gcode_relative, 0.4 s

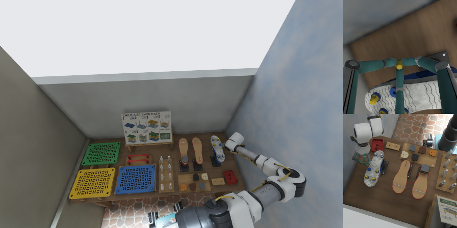R 433 -673 933, 20 -21 -96, -40 88 -27, 10, tips 0 -12 198, 9 5 199, -10 6 199. Base. Camera 48 -35 2034, 63 -18 -75, -28 -96 -1

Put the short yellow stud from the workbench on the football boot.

G91 G1 X26.0 Y25.5 Z21.5 A5.3 B8.8 C30.1 S0.0
